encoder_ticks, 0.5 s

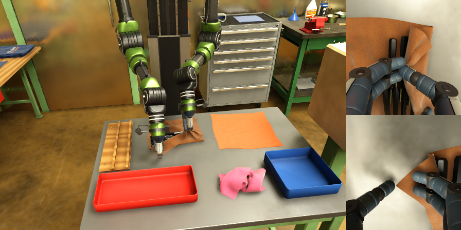R joints -22 21 56 -13 -40 -159, 598 -25 866, -4 -1 -100, -99 -15 4, 25, tips 0 -21 144, 12 21 146, -12 21 146. L joints -22 -3 91 -24 -55 -141, 483 97 898, 0 0 -100, 99 15 0, 0, tips 0 2 141, 12 -6 145, -12 -7 145. Torso joints 806. Base. Camera 1395 76 1560, -84 -4 -54, -3 100 -4
1794,2284,2681,1898,1592,239,25,0,-21,144,12,21,146,-12,21,146,1796,2012,3086,1775,1425,445,0,0,2,141,12,-6,145,-12,-7,145,806,0,0,2048

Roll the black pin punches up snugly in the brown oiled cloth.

1794,2281,2684,1906,1582,235,20,0,-20,146,12,19,147,-12,18,147,1796,2012,3086,1775,1425,445,0,0,-12,132,12,9,137,-12,9,137,806,0,0,2048
